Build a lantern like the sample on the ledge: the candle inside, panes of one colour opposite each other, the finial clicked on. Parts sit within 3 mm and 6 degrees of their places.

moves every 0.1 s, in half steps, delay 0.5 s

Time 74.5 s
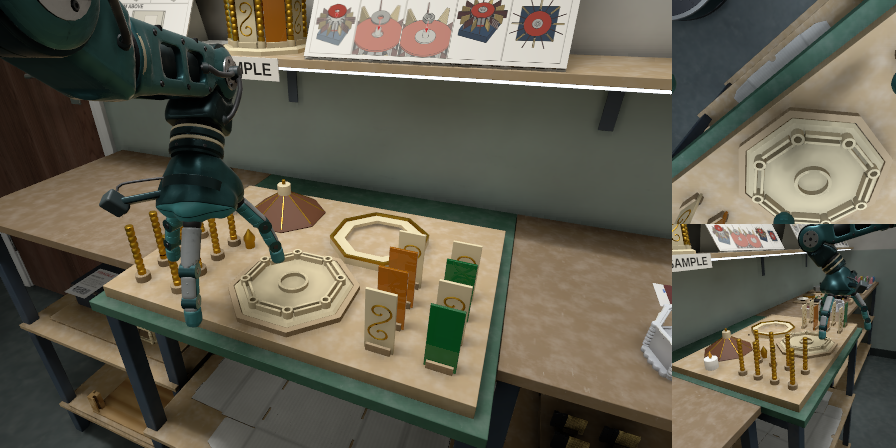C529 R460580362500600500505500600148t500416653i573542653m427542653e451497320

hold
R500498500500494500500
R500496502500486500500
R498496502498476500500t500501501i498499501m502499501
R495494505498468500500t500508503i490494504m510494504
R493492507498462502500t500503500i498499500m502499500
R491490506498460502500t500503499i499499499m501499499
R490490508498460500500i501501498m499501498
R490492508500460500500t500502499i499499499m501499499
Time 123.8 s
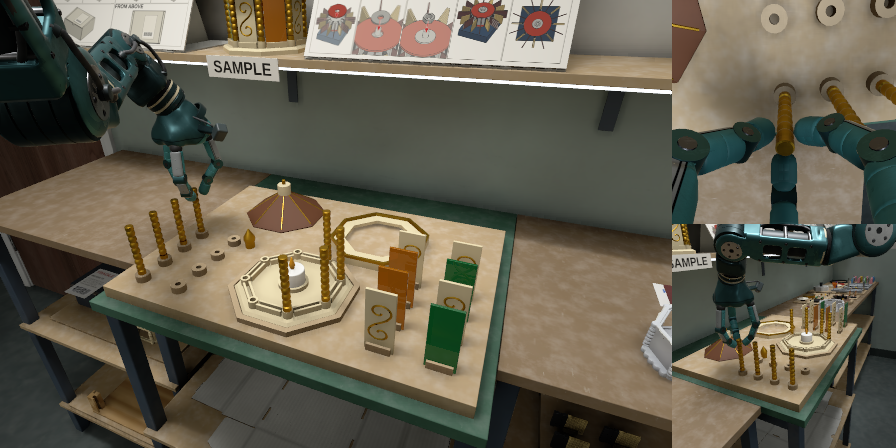C529 R433580427500600500413500451016t500485652i514508652m485509652e431522353

Rt500512493i484491490m515491490
Rt500516491i480488486m519489486
R500492500t500515492i481489487m518489488
R500478500
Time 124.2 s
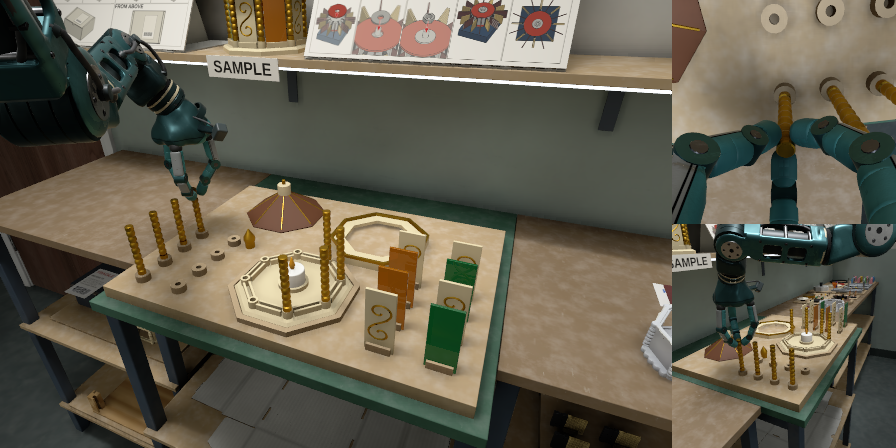C529 R433580427500600500413500451010t500489653i512507653m487507653e431522353

R502466498
R507462495
R527466487
R551472477
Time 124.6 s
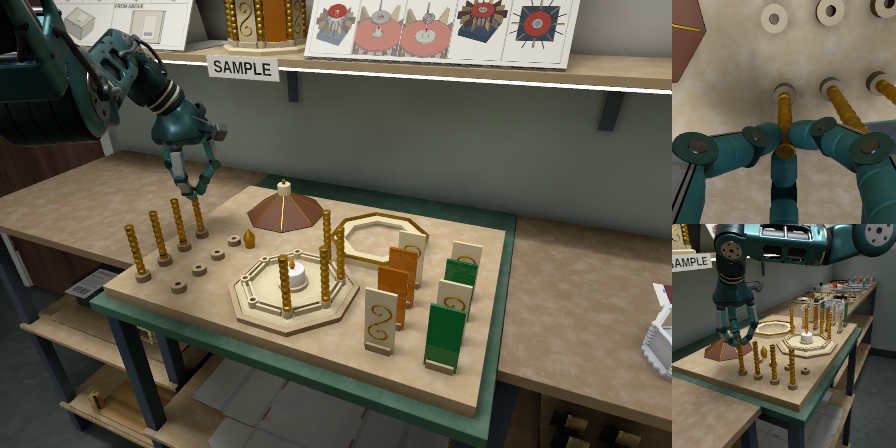C529 R433580427500600500413500451007t500490651i510506652m489507651e431522353

R573478464
R591480457
R600486451
R600492451
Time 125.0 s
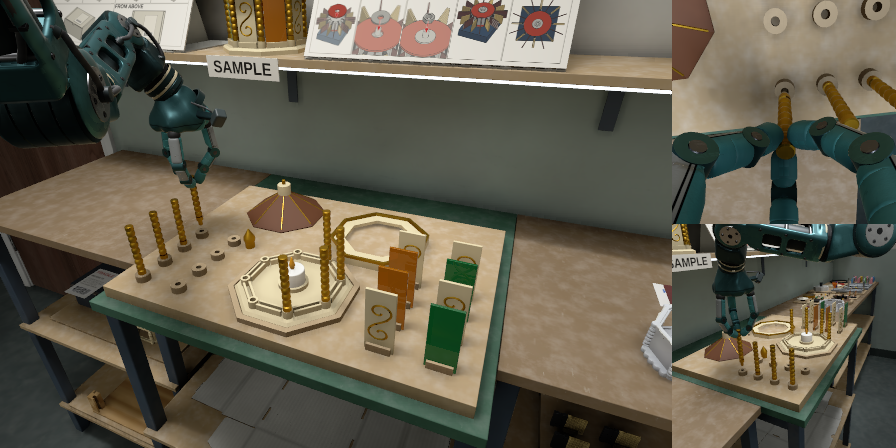C529 R435573426500600500413500451007t500490651i510506652m489507651e432522353

R600498451
R600502453
R593510456
R582514460
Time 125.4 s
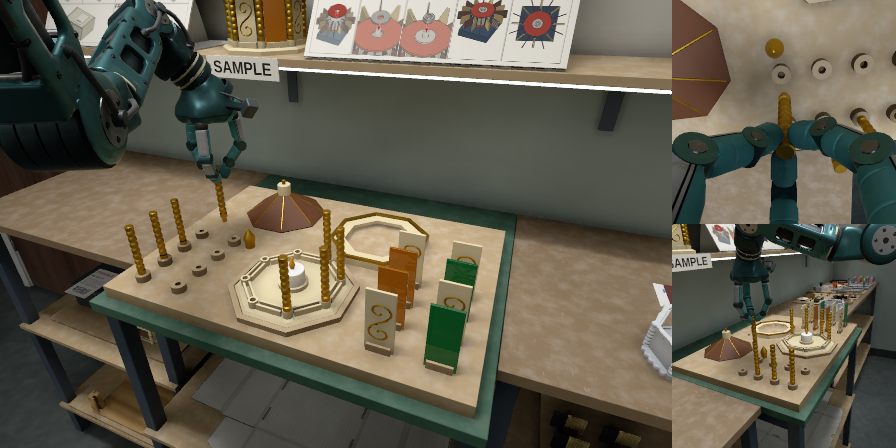C529 R450568419500600500413500451007t500490651i510506652m489507651e438526347

R560520472
R533526484
R511524494
hold
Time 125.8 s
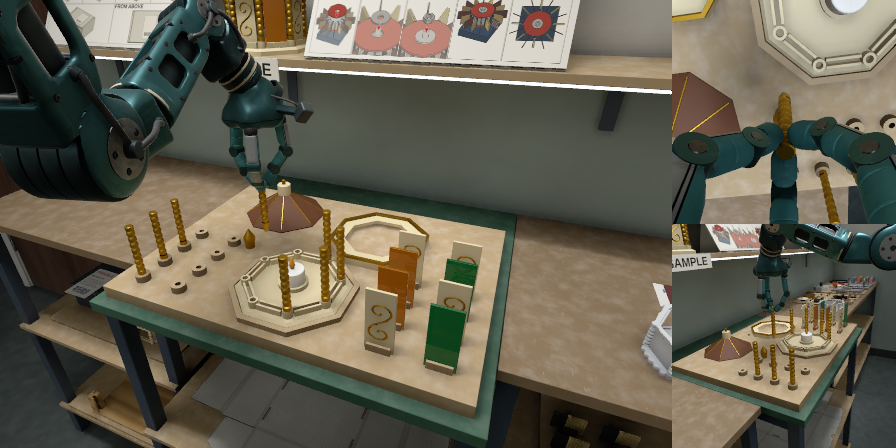C529 R471568408500600500413500451007t500490651i510506652m489507651e445529338

hold
hold
R500500500500502500500
R502500498
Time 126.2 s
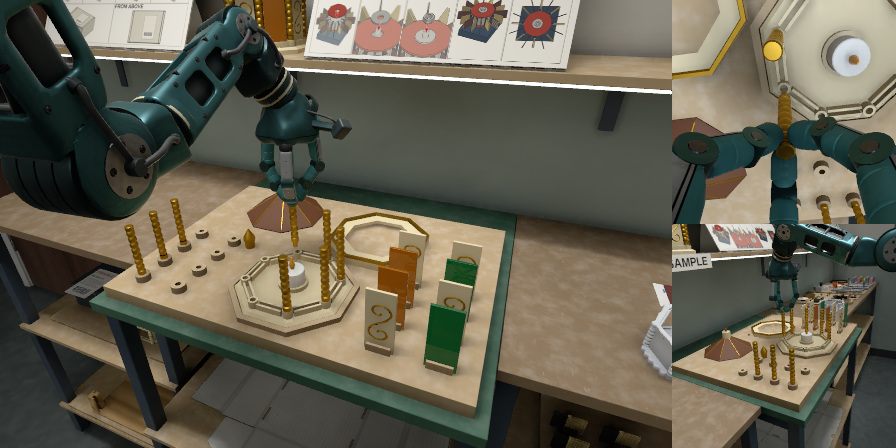C529 R482573403500600500413500451007t500490651i510506652m489507651e448531333

R502502498
R502508500
R500514500
R500516500
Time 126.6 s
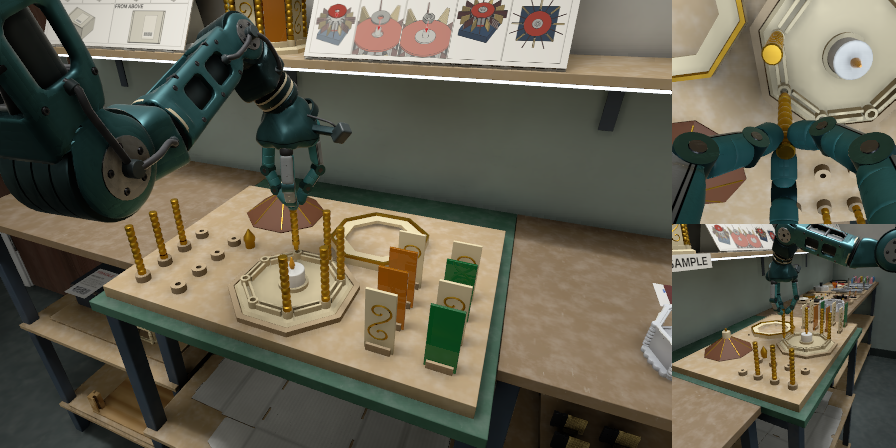C529 R482573403500600500413500451007t500490651i510506652m489507651e448531333

R500518500
R500512500
hold
hold
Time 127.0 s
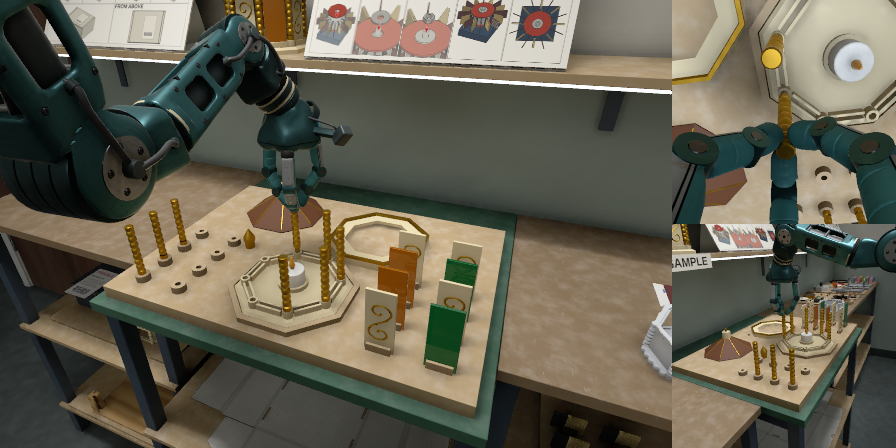C529 R482575403500600500413500451007t500490651i510506652m489507651e448531333

Rt500510495i485492491m515492491
R500500500t500503498i495497497m505497497
Rt500499500i501500500m499500500
Rt500499500
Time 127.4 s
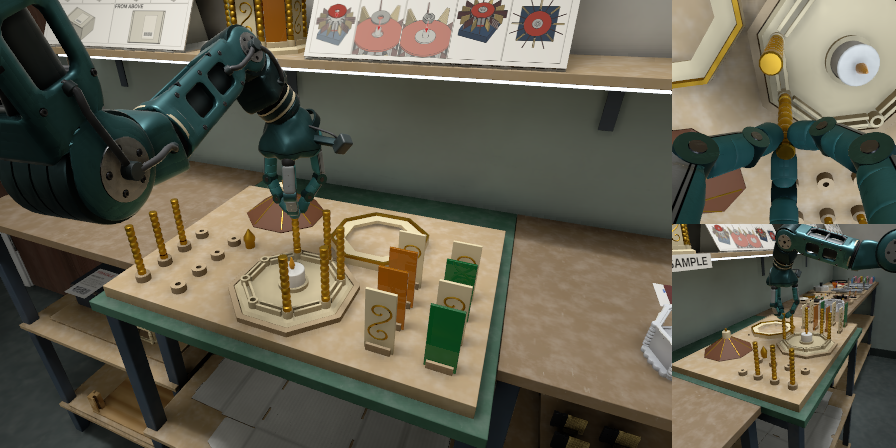C529 R482577403500600500413500451007t500490651i510506652m489507651e448531332

Rt500499500i501501500m499501500
Rt500498500i502501500m498501500
Rt500497500m498501500
R500500500t500500499i500500499m500500499
R500488500t500495500i503502500m497502500
R500472500t500495501m498501501
R490464498500498500500t500495501i504502501m498501501
R476468496
R449478491500496500500
